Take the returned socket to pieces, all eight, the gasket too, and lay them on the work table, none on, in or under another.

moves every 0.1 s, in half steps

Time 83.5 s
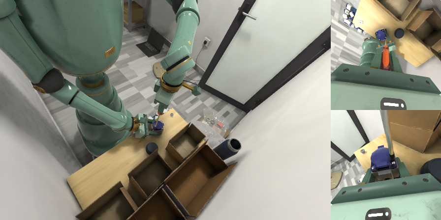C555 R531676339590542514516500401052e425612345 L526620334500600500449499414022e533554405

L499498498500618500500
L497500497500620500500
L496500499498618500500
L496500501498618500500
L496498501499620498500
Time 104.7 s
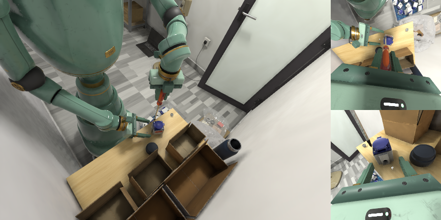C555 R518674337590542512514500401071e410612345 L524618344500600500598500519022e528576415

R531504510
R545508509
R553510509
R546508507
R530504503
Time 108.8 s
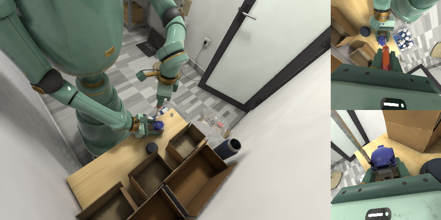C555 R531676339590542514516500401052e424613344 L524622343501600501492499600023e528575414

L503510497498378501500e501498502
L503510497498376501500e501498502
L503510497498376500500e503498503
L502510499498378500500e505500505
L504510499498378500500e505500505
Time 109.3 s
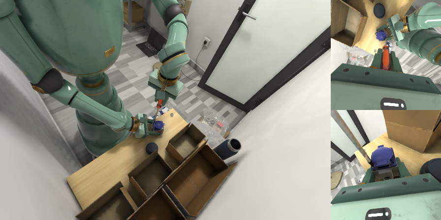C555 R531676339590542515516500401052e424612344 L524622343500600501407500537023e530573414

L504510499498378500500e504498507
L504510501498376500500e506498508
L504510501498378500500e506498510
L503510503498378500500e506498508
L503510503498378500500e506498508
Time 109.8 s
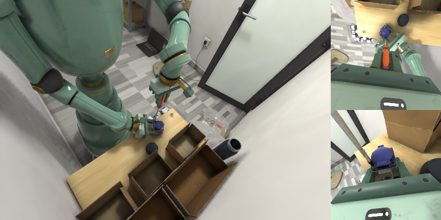C555 R531676339590542515516500401052e424612345 L525622343500600501426500433023e531570414

L503510503498378500500e506498508
L503510505498378500500e508496508
L501510504500378498500e506496508
L501508504500386498500
L501498504500426500500
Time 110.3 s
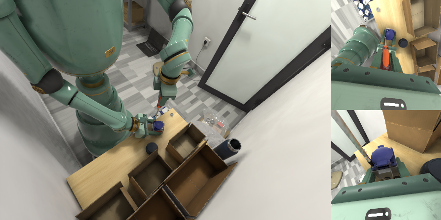C555 R531676339590542515516500401052e424613344 L525622344500600500525500403023e534567415

L501490504500480500500
L502488500500542500500
L502492499498592500500
L500498498498616500500
L499500498500618500500e488518497
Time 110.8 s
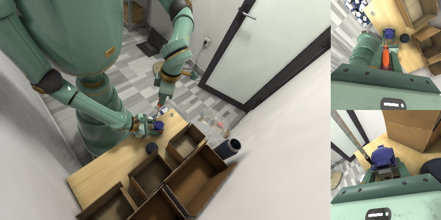C555 R531676339590542514515500401052e424613345 L526620344500600499479499402022e534568416

L499500496500618498500
L499500496500618498500
L497500497500618500500
L496498499500620500500
L496498499498618500500e490516500
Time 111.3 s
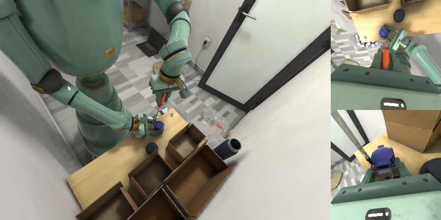C555 R531676339590542514515500401052e424613345 L525620343500600500403500474022e531571415

L496500499500620500500
L498502501500620500500
L498500501500618500500
L498500501498618500500
L498500501498620500500e489516501
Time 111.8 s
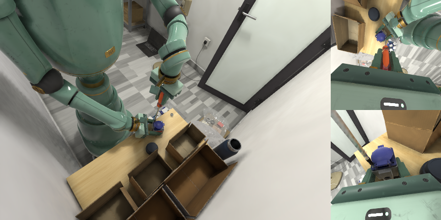C555 R531676339590542514515500401052e424613345 L524621343500600500435500576022e529574415

L497500503500618500500
L497500503500620500500
L500498502498618500500
L501498502498620500500e489514501
L501500504498618500500
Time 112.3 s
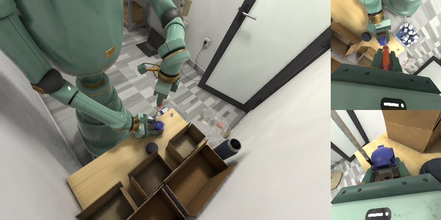C555 R531676339590542514515500401052e424612345 L524620344500600500539500592022e527578415

L501500504499620498500
L503500503500620498500
L504500501500610500500e490510498
L502502500500568500500
L500504500500526500500
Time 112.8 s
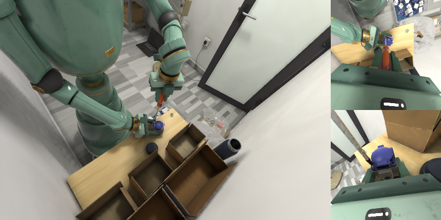C555 R531676339590542514515500401052e424612345 L524621345500600500598500521022e525580415

L500510500
L500514500
L500510502
L500510502
hold
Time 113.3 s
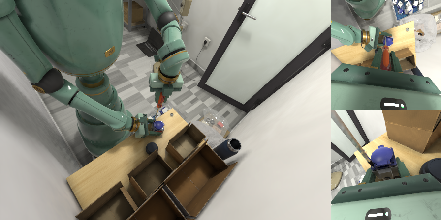C555 R531676339590542514515500401052e424612345 L524622344500600500598500518023e524581415

hold
L500510500500450500500
L498510500500400500500
L498510500500380500500e500502500
L499510498500378500500e498504500
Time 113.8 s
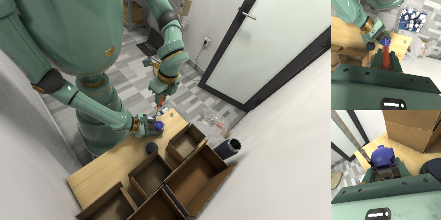C555 R531676339590542514516500401052e424612345 L524622344500600500565500576022e525580415

L499510498500376500500e500502500
L500510498500376500500e502500500
L500510498500376500500e501498502
L502510499500376500500e501498502
L502510499500376500500e501498502
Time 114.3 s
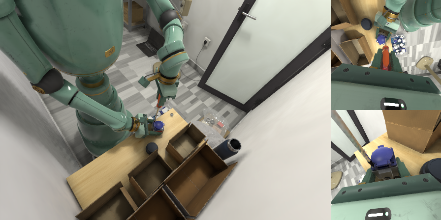C555 R531676339590542514516500401052e424612345 L524622343500600500460500592022e526578414

L502510499500378500500e503498503
L504510499500376500500e503498503
L504510499500378500500e503500503
L504510501500378500500e505500505
L504510501500376500500e505498505
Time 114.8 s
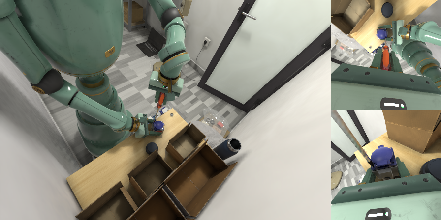C555 R531676339590542515516500401052e424613344 L524622343500600501400500506022e527576414

L504510501500376500500e504498507
L503510503500376500500e504498507
L503510503500376500500e504500507
L503510503500378500500
L503510505500376500500
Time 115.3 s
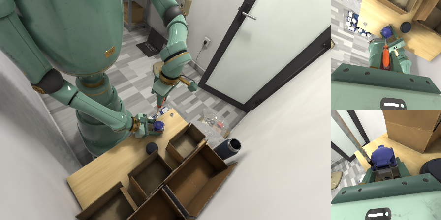C555 R531676339590542515516500401052e424612344 L525622343499600500452500413022e529574415

L501510504500378498500
L501510504500376498500e504500507
L501508504500386500500e502502507
L501498504500426500500
L501490502500478500500
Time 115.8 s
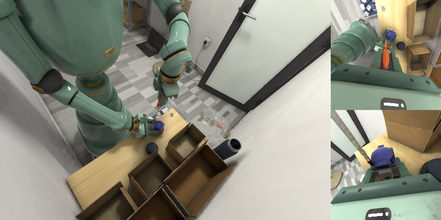C555 R531676339590542514516500401052e424612344 L525621344500600500536500407022e531572416

L500488500500542500500
L501492496500592500500
L501498496500614500500
L501500496498618500500e488516497
L499500498498620500500
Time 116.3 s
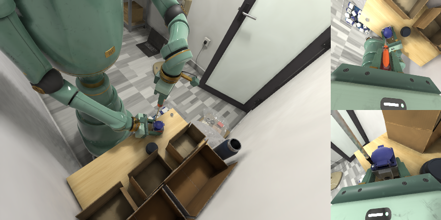C555 R531676339590542514515500401052e424613345 L525620343499600500450499414022e530573415

L496500499500620498500
L499498498500620498500
L497500497500620500500e486514497
L496500499500618500500
L496500499498618500500
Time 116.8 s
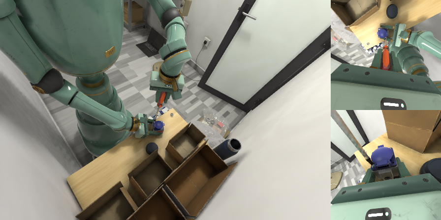C555 R531676339590542514515500401052e424612345 L525620343500600500400500507022e527576414

L498500501498620500500
L498500501500622500500e490512500
L498500501500618498500
L498500501500616498500
L497500503498620500500
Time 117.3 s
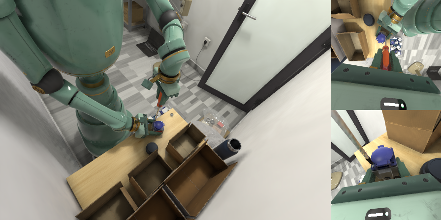C555 R531676339590542514515500401052e424612345 L524620343500600500463500593022e525579414

L499500504500620502500e489514501
L501500502500618500500
L500500502498618500500
L500500502498618500500
L501498504499620498500e492510500
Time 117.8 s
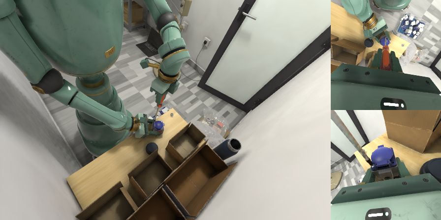C555 R531676339590542514515500401052e424613345 L524620344500600500567500574022e523581414

L503498503499620498500
L504500501500610500500
L502502500500570500500
L500504500500526500500
L500510500
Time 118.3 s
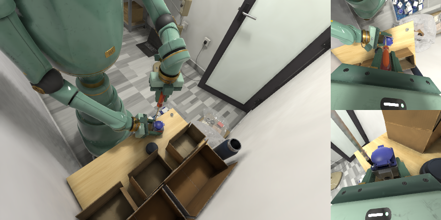C555 R531676339590542514515500401052e424613345 L524621345500600500598500519022e522583415

L500514500
L500510500
L500510502
hold
hold
L500510500500450500500e491510502
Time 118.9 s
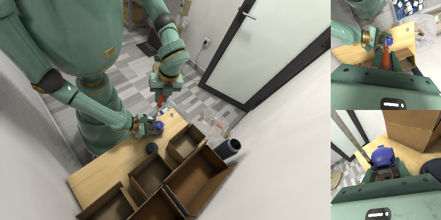C555 R531676339590542514515500401052e424613345 L524622344500600500598500518022e521583414

L498510500500400500500e494508500
L498510500500378500500e498504501
L498510500500378500500e500502502
L499510498500378500500e500502502
L500510498500376500500e500502502
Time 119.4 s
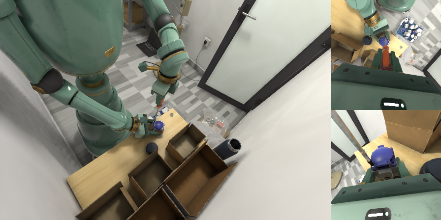C555 R531676339590542514516500401052e424613344 L524622344500600500536499593022e521583414

L500510498500378500500e500502502
L500510498500376500500e500500502
L502510499500376500500e500500502
L502510499500376500500e501502502
L502510499500378500500e501502504
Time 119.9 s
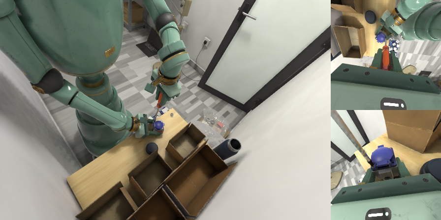C555 R531676339590542514516500401052e424613344 L524622343500600501432499573022e522581413

L504510499498378500500e501502504
L504510499498376500500e500502506
L504510501498378500500e502504507
L504510501498378500500e502504507
L503510503498378500500e504504507
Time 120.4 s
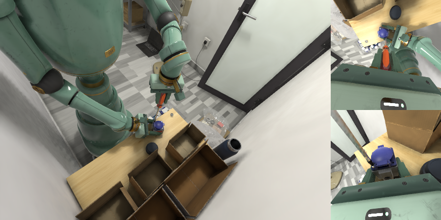C555 R531676339590542515516500401052e424612344 L525622343500600501404500472023e524580413

L503510503500378500500e504502507
L503510503500378500500e502502507
L503510505500376500500e502502509
L501510504500376498500e504502509
L501510504500378498500e504502507
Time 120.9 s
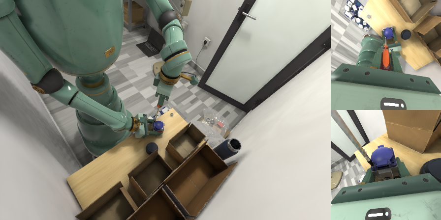C555 R531676339590542515516500401052e424612344 L525622344500600500483500401022e525579414

L501508504500386500500e504500507
L501498504500426500500e507498506
L500490502500480498500
L500488498500542498500
L501492496500592500500
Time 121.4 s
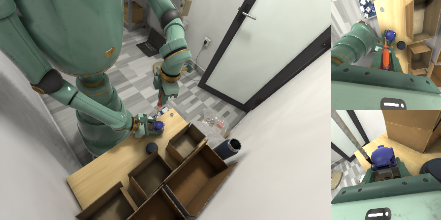C555 R531676339590542514515500401052e424613344 L525620344500600500523500403022e527578415

L500498498500614500500e489508495
L500500498500620500500
L499500498500618500500
L499498498498620500500e489510495
L497500497498618500500
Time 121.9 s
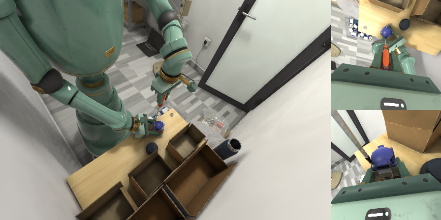C555 R531676339590542514515500401052e424612345 L525620343500600500424500436022e524580414

L497500497500618500500
L498500500500620498500e491506494
L498500500500620498500
L496500499500620500500
L496498501500618500500e490508498
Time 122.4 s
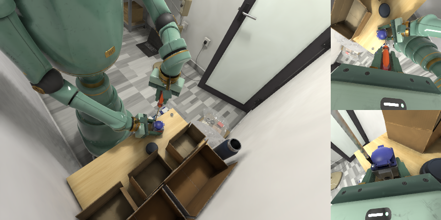C555 R531676339590542514515500401052e424613345 L525620343500600500408500540022e522582413

L496500501498618500500
L498500501498620500500
L499500504500618500500e492508500
L499500504500618500500
L499500504500620500500e507496504
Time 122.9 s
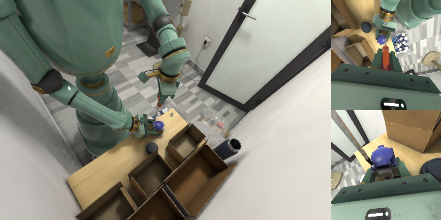C555 R531676339590542514515500401052e424613345 L524620344499600500495500600022e520584413

L501500502499620498500
L501500502498618500500
L500500502500618500500
L501498502500620500500
L501498502500612500500e507496504
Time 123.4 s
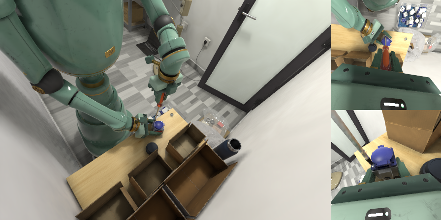C555 R531676339590542514515500401052e424613345 L524620344500600500588500548022e520584414

L501500502498570500500
L502504500500524500500
L500510500500504500500
L500514500
L500514500
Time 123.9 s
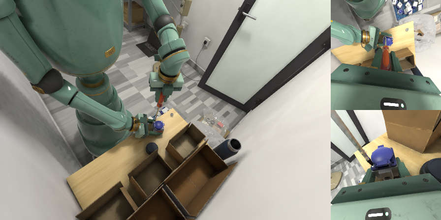C555 R531676339590542514515500401052e424613345 L524622344500600500598500518023e521584414

hold
hold
L500510500500450500500
L498510500500400500500
L498510500500380500500
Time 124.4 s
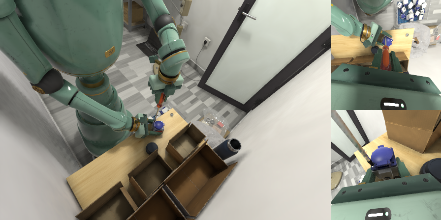C555 R531676339590542514516500401052e424613344 L524622344500600500586500550023e521583414

L498510500500376500500e500502502
L499510498500378500500e498504501
L500510498500378500500e500502502
L500510498500378502500e501500504
L500510498500378500500e499502504
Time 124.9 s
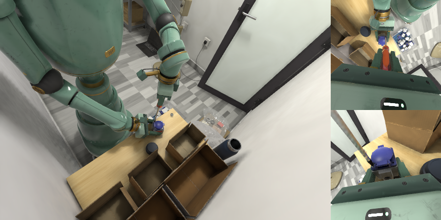C555 R531676339590542514516500401052e424613344 L524621344500600501492499600023e522582414

L500510498500378500500e500502502
L502510499498378500500e501502504
L504510499498376500500e503502505
L504510499498376500500e503502505
L504510499498376500500e502502507
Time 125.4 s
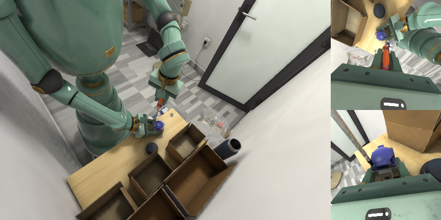C555 R531676340590542515516500401052e424613344 L524621343500600501407500538023e524580413

L504510501498376500500e502502507
L506510501498376500500e502504509
L505510503498378500500e504502509
L503510503498376500500e504502509
L503510503500376500500e504502507
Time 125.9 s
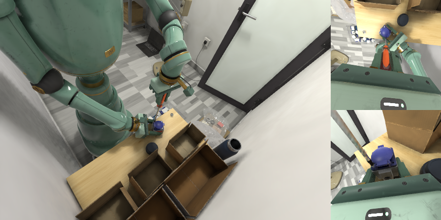C555 R531676340590542515516500401052e424612344 L525621343500600500426500433023e525579414

L503510503500376500500e504502507
L501510504500376498500e504502509
L501510504500376498500e504502509
L501508504500386500500e506500508
L501498504500428500500e507496506
